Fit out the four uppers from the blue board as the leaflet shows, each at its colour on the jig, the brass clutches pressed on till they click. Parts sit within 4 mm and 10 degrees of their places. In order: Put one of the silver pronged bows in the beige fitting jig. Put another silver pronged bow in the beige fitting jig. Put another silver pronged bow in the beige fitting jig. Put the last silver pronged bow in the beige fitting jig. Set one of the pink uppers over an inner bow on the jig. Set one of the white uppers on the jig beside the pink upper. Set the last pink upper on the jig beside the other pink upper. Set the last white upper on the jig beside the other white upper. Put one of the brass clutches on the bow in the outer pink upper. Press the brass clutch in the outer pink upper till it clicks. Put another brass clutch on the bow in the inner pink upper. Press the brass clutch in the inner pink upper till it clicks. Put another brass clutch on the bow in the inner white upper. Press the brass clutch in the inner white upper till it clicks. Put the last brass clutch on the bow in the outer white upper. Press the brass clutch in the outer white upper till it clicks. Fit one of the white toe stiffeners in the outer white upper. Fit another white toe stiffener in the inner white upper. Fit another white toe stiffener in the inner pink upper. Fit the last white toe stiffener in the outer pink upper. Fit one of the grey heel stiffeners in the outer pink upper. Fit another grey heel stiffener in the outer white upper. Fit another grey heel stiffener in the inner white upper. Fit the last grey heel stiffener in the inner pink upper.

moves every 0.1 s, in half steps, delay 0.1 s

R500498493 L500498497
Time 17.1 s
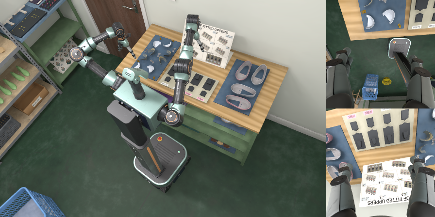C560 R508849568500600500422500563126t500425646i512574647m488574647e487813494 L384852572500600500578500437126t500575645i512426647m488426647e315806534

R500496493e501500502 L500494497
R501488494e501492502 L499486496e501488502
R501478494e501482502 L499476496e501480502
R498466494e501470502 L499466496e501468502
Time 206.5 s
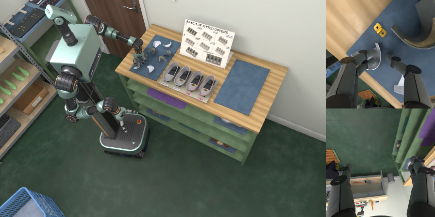C560 R389884444536593492545490589126t500425646i512574647m488574647e296861455 L391926604485599496595516525022t500521646i512481647m488481647e329842632

Lt500495500i500505500m500506500
Lt500494500i500506500
Lt500494500i500506500m500506500
Lt500494499i500506499m500507499
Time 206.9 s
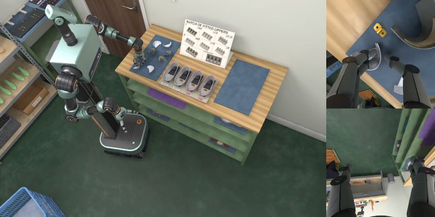C560 R389884444536593492545490589126t500425646i512574647m488574647e296860455 L391926604485599496595516525014t500516646i512485647m488486647e329842632

Lt500494499i500506499m500507499
Lt500494500i500506500
Lt500495500i500505500m500505500
Lt500501500i500502500m500504500
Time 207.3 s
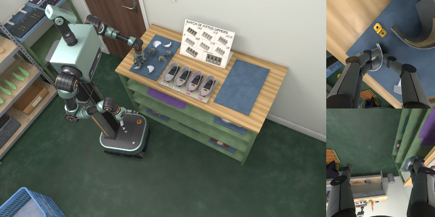C560 R389884444536593492545490589126t500425646i512574647m488574647e296860455 L391926604485599496595516525002t500510646i512491647m488492647e329842632

Lt500497498i500502499m500502499
Lt500494496i500504497m500504497
Lt500490495i500505497m500505497
L502500494t500491496
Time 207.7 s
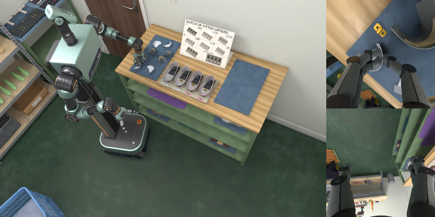C560 R389884444536593492545490589126t500425646i512574647m488574647e296860455 L391926604485599496595516525000t500510645i512492646m488493646e329842633

L503498488t500492497i500505498
L504498486
L504498486t500494498i500504499m500504499
Lt500498499i500501499m500501499
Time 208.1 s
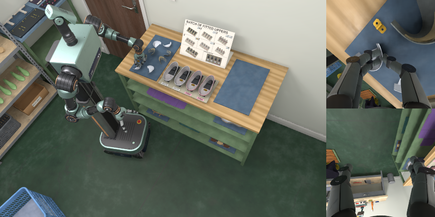C560 R389884444536593492545490589126t500425646i512574647m488574647e296860455 L392926602485599496595516525000t500509645i512492646m488493646e329844631

Lt500501500i500499500m500499500
Lt500502500i500498500m500498500
Lt500503500i500497500m500497500
Lt500504500i500496500m500496500
Lt500505500i500494500m500493500
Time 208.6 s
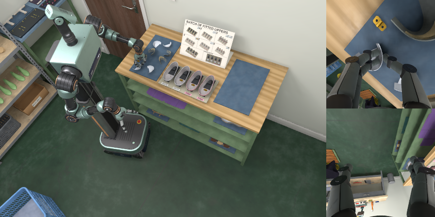C560 R389884444536593492545490589126t500425646i512574647m488574647e296861455 L392926602485599496595516525004t500512645i512490646m488491646e329845629

Lt500504500
Lt500503500
hold
hold
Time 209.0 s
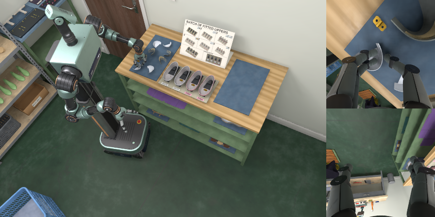C560 R389884444536593492545490589126t500425646i512574647m488574647e296861455 L392926602485599496595516525015t500517645i512484646m488484646e329845629

hold
L500486500t500501500i500498500m500498500
L502472501500498500500
L503458507503492499500t500501500
L501448513504482498500
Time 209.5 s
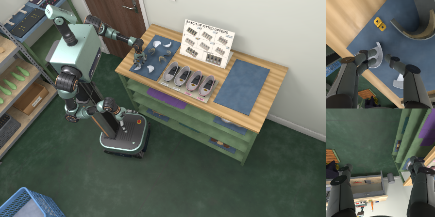C560 R389884444536593492545490589126t500425646i512574647m488574647e296860455 L392923602485599496595515526018t500518645i512483646m488483646e330843631

L491456528507458493500
L480472542511436490500
L472486546509426489500
L473492545508424488500
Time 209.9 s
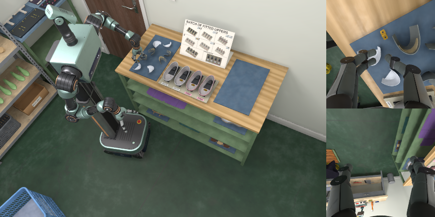C560 R389884444536593492545490589126t500425646i512574647m488574647e296860454 L390915609491600499581508558018t500518645i512482646m488482646e333828646

L479498536507436490500
L483500527503448492500
L488502518502466494500
L493502510501480496500
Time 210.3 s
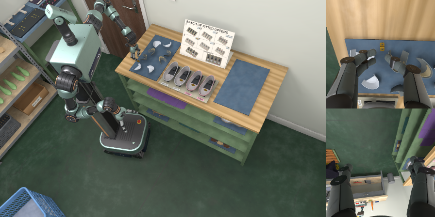C560 R389884444536593492545490589126t500425646i512574647m488574647e296860454 L386915616499600500551501586018t500518645i512482646m488482646e344805657

L495500504501490498500
L496498502500496500500
L497498501500498500500
hold
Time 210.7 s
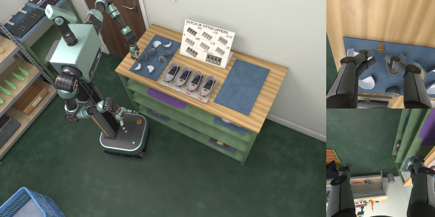C560 R389884444536593492545490589126t500425646i512574647m488574647e296860455 L386916617500600500545500590018t500518645i512482646m488482646e348800658

hold
L498506499
L498516499
L496530499
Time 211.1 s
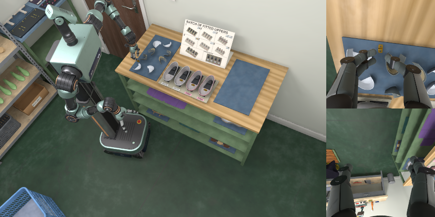C560 R390884444536593492545490589126t500425646i512574647m488574647e296860455 L386917617500600500544500590018t500518645i512482646m488482646e346802657

L494540498
L495540497
L499532497
L499524497
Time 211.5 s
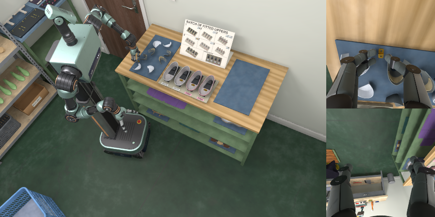C560 R389883444536593492545490589126t500425646i512574647m488574647e296861455 L385925617500600500544500590018t500518645i512482646m488482646e330819650

L499516497
hold
hold
hold
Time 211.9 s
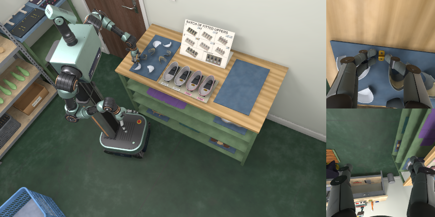C560 R389884444536593492545490589126t500425646i512574647m488574647e296860454 L385928617500600500544500590018t500518645i512482646m488482646e326825646

L500500500t500497500i500503500m500504500
Lt500496500i500504500
Lm500504500
Lt500496500i500504500m500504500
Lt500496500i500504500m500504500
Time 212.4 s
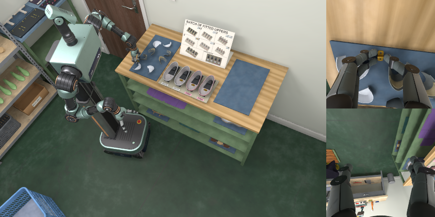C560 R389884444536593492545490589126t500425646i512574647m488574647e296860455 L385928617500600500544500590013t500515645i512485646m488485646e326825646

Lt500496500i500504500m500504500
Lt500496500i500504500m500504500
Lt500501500i500504500m500505500
Lt500501500i500505500m500505500
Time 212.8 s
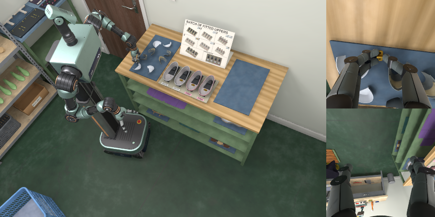C560 R389884444536593492545490589126t500425646i512574647m488574647e296860455 L385928617500600500544500590007t500513646i512489647m488489647e327825646

Li500505500m500506500
Li500506500m500506500
Lt500497499i500502499m500503499
Lt500493497i500504497m500504497
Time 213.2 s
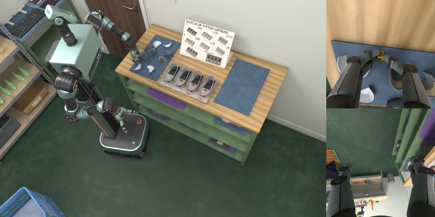C560 R389884444536593492545490589126t500425646i512574647m488574647e296860455 L385927617500600500544500590006t500515646i512491647m488492648e327824646

Lm500504497
Lt500493498i500505498m500505498
Lt500495499
hold
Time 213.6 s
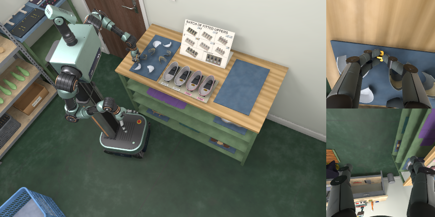C560 R389884444536593492545490589126t500425646i512574647m488574647e296860455 L385927617500600500544500590003t500512645i512492646m488492646e327824646

hold
hold
L499492502
L501478503
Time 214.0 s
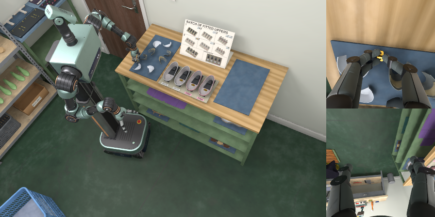C560 R389884444536593492545490589126t500425646i512574647m488574647e296860455 L385927617500600500544500590003t500512645i512492647m488492647e327824647

L508454495
L516436487
L536430471499502502500
L556440458496502502500
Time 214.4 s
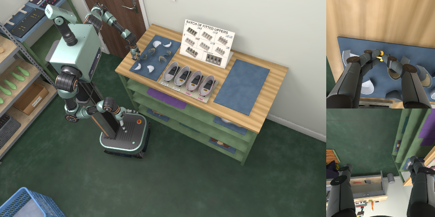C560 R389883444536593492545490589126t500425646i512574647m488574647e296861455 L387919616500600500544500590002t500511645i512491647m488492647e335813654

L567462453496502502500
L569480449496502502500
L571490446496504502500
L584494438493504503500
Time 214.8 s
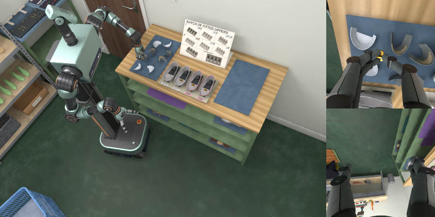C560 R390884444536593492545490589126t500425646i512574647m488574647e296861455 L400911607498600498546503589002t500511645i512491647m488492647e338824648

L596498429493504503500
L601500425495504504500
L601498425496504502500
L597498427496504502500
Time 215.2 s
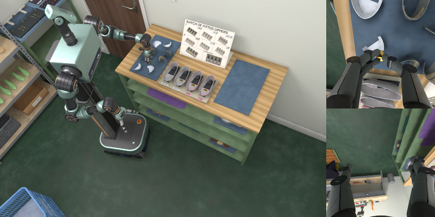C560 R389884444536593492545490589126t500425646i512574647m488574647e296861455 L419910593495600493548508587002t500511645i512491647m488492647e347852622

L597498427494504501500t500497499i500507497m500506497
L594498432494502501500
L593498434494502501500
L585504439494502501500
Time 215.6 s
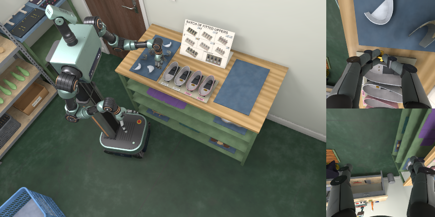C560 R389884444536593492545490589126t500425646i512574647m488574647e296860455 L440910578493599489550513586002t500512645i512492647m488492647e366858599

L573510447496502499500
L557518461497502501500
L536524474
L518522488498500499500
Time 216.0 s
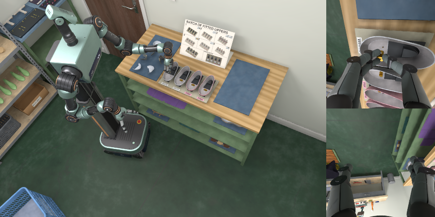C560 R390884444536593492545490589126t500425646i512574647m488574647e295860455 L456913567490599486551517584002t500512645i512492647m488492647e383854585

L505514496
L500506500
hold
hold
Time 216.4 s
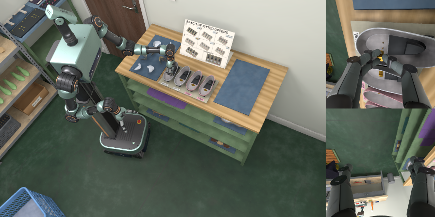C560 R389884444536593492545490589126t500425646i512574647m488574647e295860454 L459917565491598485552517584002t500512645i512492647m488492647e386852583

L492502505
L485506509497498501500
L480514513496494502500
L480520513496494502500
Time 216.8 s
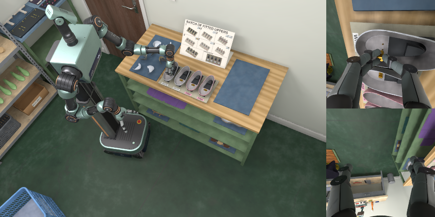C560 R390884444536593492545490589126t500425646i512574647m488574647e295860454 L458918565491598485551518584002t500512645i512492647m488492647e384853584

L485522509
L494516501
L498512499
L500510500
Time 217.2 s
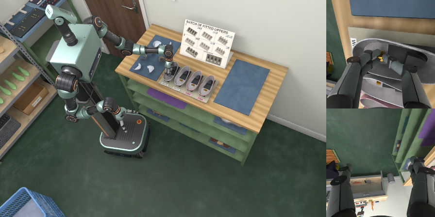C560 R389884444536593492545490589126t500425646i512574647m488574647e295860454 L455922567490598483549520585002t500512645i512492647m488492647e383854586

hold
hold
hold
hold
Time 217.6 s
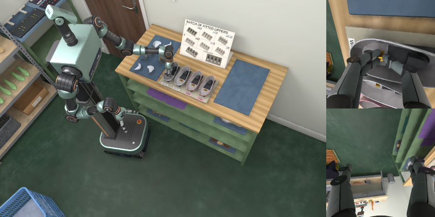C560 R389884444536593492545490589126t500425646i512574647m488574647e295860454 L455923567490598483549520585002t500512645i512492647m488492647e383854586

L498498499
Lt500498500i500503499m500503499
L498496499t500499500i500499500m500499500
Lt500502500i500498500m500498500
Lt500503500i500497500m500497500
Lt500505500i500496500m500496500
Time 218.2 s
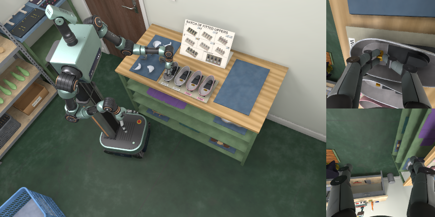C560 R389884444536593492545490589126t500425646i512574647m488574647e295860455 L455923567490598483549520585004t500512645i512491647m488491647e383854586

Lt500505500i500493500m500492500
Lt500503500
hold
Lm500498500
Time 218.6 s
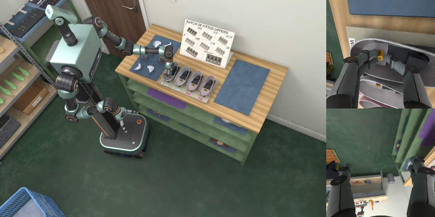C560 R389884444536593492545490589126t500425646i512574647m488574647e295860455 L455923567490598483549520585015t500518645i512485647m488485647e383854586

hold
L497496501503500499500
L497490501508498495500
L496484495515498491500
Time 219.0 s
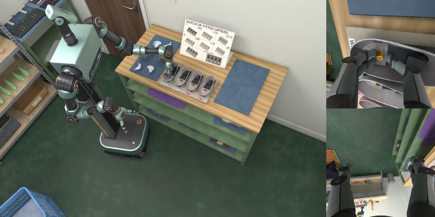C560 R389884444536593492545490589126t500425646i512574647m488574647e295860455 L455923567490598484549518585017t500518646i512483647m488483647e383854586

L492482487522500488500
L487484480519500489500
L481492474515498491500
L484504477510498495500
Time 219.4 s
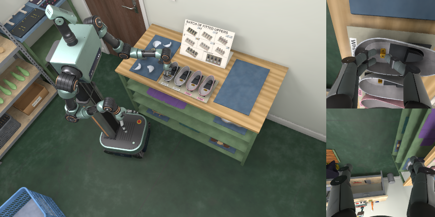C560 R389884444536593492545490589126t500425646i512574647m488574647e295860455 L454920565498600497549503587017t500518645i512483647m488483647e377857581

L490514489
L496520499
L495528504
L491534503t500502501
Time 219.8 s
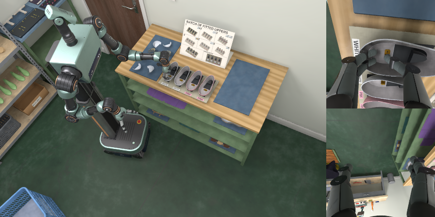C560 R389884444536593492545490589126t500425646i512574647m488574647e295860455 L453922563501600501548499588015t500516644i512483647m488483647e375858577

L489540502t500504502
L487542501t500505503
Lt500507505
Lt500508506
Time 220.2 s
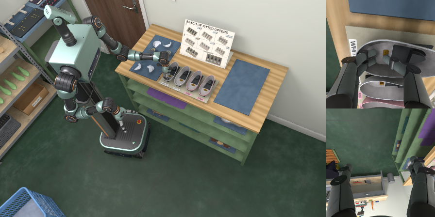C560 R389884444536593492545490589126t500425646i512574647m488574647e296860455 L453922563503600502548497588013t500513641i512483647m488483647e374858577

Lt500509507
L487540498496502507500t500511507
L487540498t500512507
Lt500513507
L489534498t500513507
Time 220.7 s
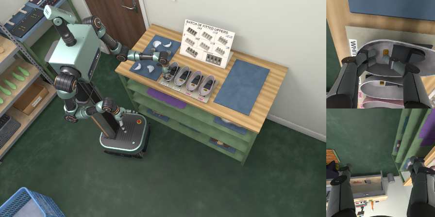C560 R388884444536593492545490589126t500425646i512574647m488574647e296860455 L453922563504600503549496587013t500514643i512483647m488483647e374858577

L492522497t500514507
L497510498
L498500499t500512504
L499490502t500513503i500498500m500498500
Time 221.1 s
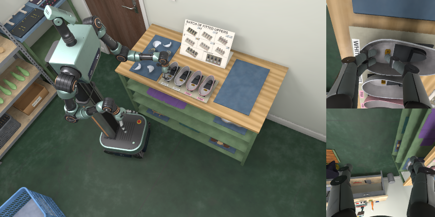C560 R389884443536593492545490589126t500425646i512574647m488574647e296861455 L452921562502600502549497587018t500518647i512483647m488483647e374858576

L499478504t500511501
L488468514498508503500t500502499
L473464530498520506500t500493496
L452470552496536509500t500491496
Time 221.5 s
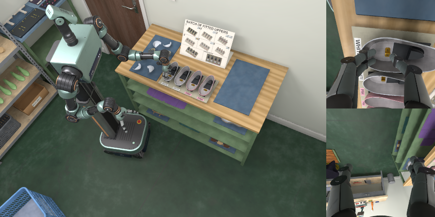C560 R390884444536593492545490589126t500425646i512574647m488574647e296861454 L452917563500600501550499586031t500530649i512482647m488481647e374858577

L436480573494550513500t500493497
L423490588492560516500
L421496596491564518500
L424500591490562515500t500499500
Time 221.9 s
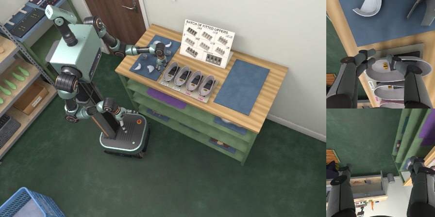C560 R389884444536593492545490589126t500425646i512574647m488574647e295860454 L439913577491600499576508564023t500521646i512481647m488481647e367860592

L428500582488556514500
L440500566490546512500
L453502553492538509500
L466504538493526507500
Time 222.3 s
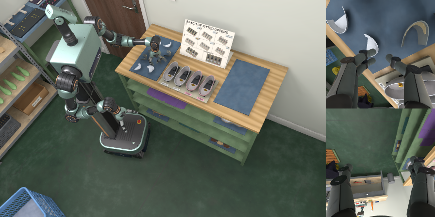C560 R389884444536593492545490589126t500425646i512574647m488574647e296860454 L425913594480598497594520528022t500520646i512481647m488481647e358856612

L477506524495516504500
L487506513496508502500
hold
L496500499500502500500
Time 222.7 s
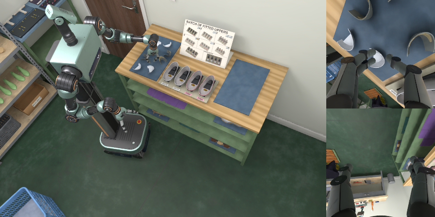C560 R389884444536593492545490589126t500425646i512574647m488574647e296861454 L420914600476597496596524514022t500520646i512481647m488481647e356853618

hold
hold
B501496500
B506486501
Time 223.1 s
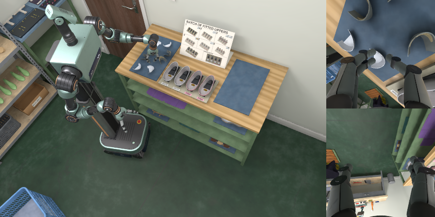C560 R389884444536593492545490589126t500425646i512574647m488574647e296861454 L419914600476597496596524513022t500520646i512481647m488481647e355853618

B512476502
B514473503
B509481502
hold
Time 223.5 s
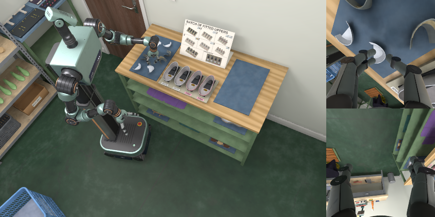C560 R392883436536593492545490589126t500425646i512574647m488574647e298860445 L421914593477597496596524513022t500520646i512481647m488481647e357853610

L497500512
hold
hold
hold
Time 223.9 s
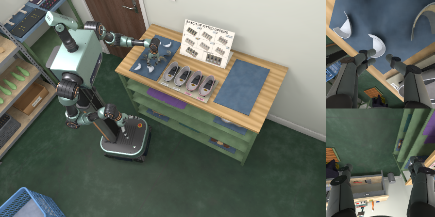C560 R392883434536593492544490589126t500425646i512574647m488574647e298860444 L421914590476597496596524514022t500520646i512481647m488481647e357853609

hold
hold
hold
hold
